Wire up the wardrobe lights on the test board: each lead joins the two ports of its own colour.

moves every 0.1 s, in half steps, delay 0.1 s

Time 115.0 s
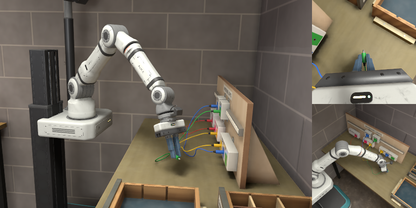C512 R522605489524591465417500444012e454497564

R584490510498436499500
R584494515498436499500
R584500517498436499500
R583506516500438500500
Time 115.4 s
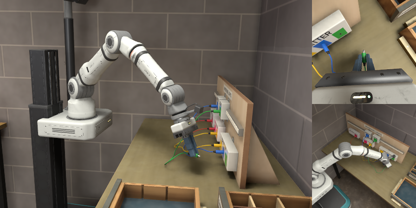C512 R538604491537590478449500414012e459503561

R574512518500444500500
R563518517501454498500
R548522515498466499500
R531522511498478499500
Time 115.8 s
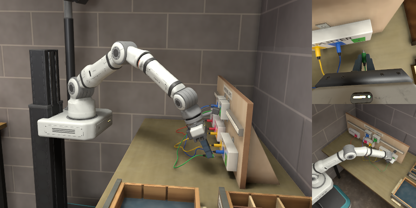C512 R553607495542590493483500402012e466514558

R516514505
hold
R500500500500500500500
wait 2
R508500498
